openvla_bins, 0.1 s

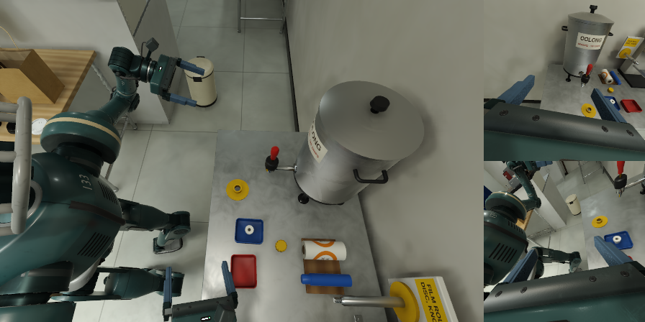R -96 241 491, -26 -52 81, 94 4 33, 110. L -137 -225 681, 93 24 26, -13 91 -38, 110. Base. Camera 839, 1 -48 -87

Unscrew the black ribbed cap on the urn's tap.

128 128 128 128 128 128 255 128 128 128 128 128 128 255 136 121 134
